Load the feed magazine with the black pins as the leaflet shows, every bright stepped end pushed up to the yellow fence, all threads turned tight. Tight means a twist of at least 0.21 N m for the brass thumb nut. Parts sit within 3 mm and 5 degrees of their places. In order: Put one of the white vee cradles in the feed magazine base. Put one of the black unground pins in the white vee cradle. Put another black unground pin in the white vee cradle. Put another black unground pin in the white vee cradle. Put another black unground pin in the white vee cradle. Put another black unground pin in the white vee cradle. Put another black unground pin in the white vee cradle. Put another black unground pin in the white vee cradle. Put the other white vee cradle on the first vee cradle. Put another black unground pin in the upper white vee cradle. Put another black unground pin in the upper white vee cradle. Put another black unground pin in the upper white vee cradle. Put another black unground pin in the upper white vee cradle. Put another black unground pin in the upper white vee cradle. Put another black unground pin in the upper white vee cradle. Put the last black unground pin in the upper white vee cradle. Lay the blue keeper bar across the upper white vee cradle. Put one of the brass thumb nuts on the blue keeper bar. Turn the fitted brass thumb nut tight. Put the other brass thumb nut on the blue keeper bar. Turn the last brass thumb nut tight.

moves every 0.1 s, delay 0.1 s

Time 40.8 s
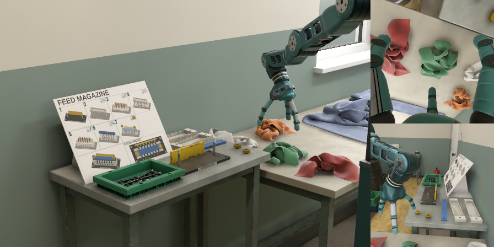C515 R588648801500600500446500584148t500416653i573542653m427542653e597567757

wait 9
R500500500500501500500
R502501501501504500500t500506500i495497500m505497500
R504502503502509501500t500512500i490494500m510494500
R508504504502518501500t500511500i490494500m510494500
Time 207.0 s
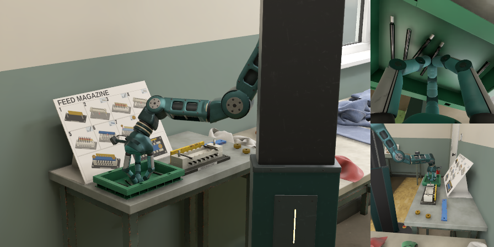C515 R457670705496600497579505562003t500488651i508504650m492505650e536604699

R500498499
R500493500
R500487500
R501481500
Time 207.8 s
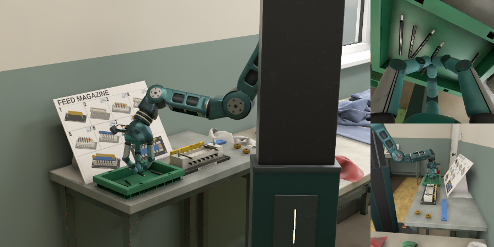C515 R457660704496600497579505562003t500488651i508504650m492505650e537605699

hold
hold
R502497502
R505494505
R511489511501499502500
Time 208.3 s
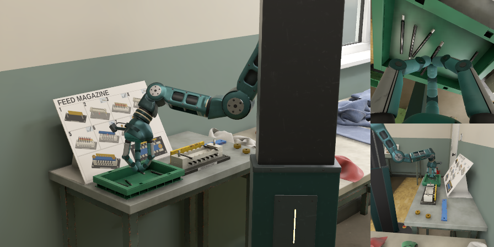C515 R458659705497600497579504562003t500488651i508504650m492505650e537605699

R516485516503498504500
R523482523504498506500
R529482528506498507500
R534485533506497505500
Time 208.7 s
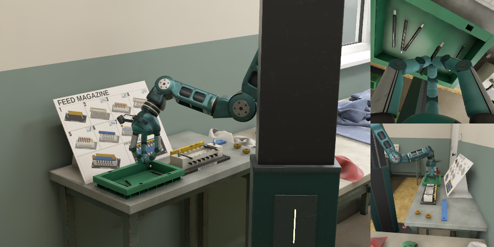C515 R463653711491600501577506563003t500488651i508504650m492505650e543607699

R537489536507497503500
R539493538507497501500
R540496538506496500500
R540498538506496499500
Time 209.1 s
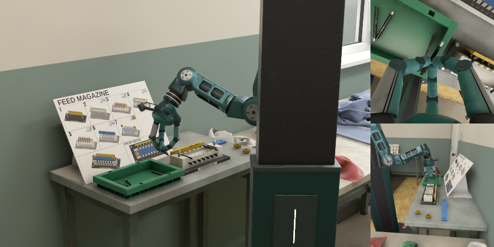C515 R478648725485598509574505567003t500488651i508504650m492505650e554610699

R541500539506496498500
R542501539505497498500
R541501538504498498500
R540502537503499498500
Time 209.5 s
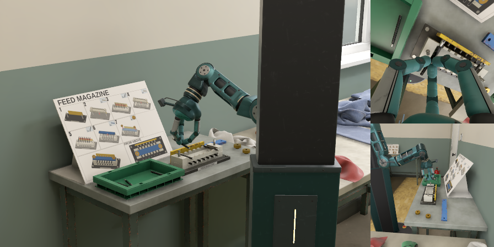C515 R495647741485598516570500571003t500488651i508504650m492505650e560611700

R537504536502500498500
R532509533500500497500
R525513529497500496500
R516517522494499495500
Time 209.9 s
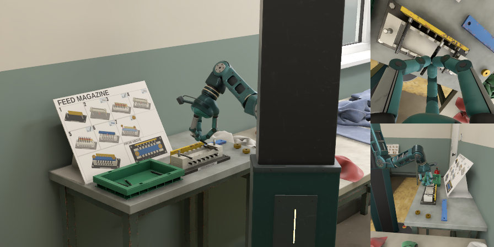C515 R510649756486597518570497572003t500488651i508504650m492505650e563611704

R509519516493498494500
R503518510493499494500
R501515506494500495500
R499510503495500496500
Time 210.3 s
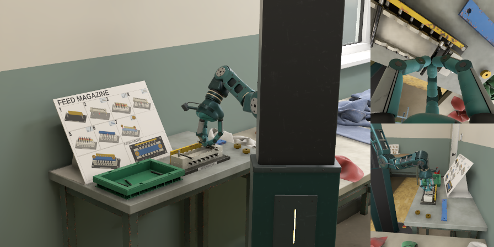C515 R515657762493599508568498573003t500488651i508504650m492505650e560609712

R498506502496500497500
R498502502497500497500
R498501502498500498500
R498500502498500499500
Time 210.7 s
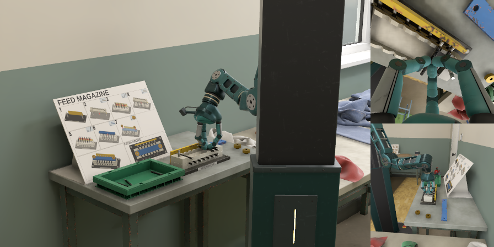C515 R515660763498600502568500573003t500488651i508504650m492505650e558607716

R499500501498500499500
hold
hold
hold
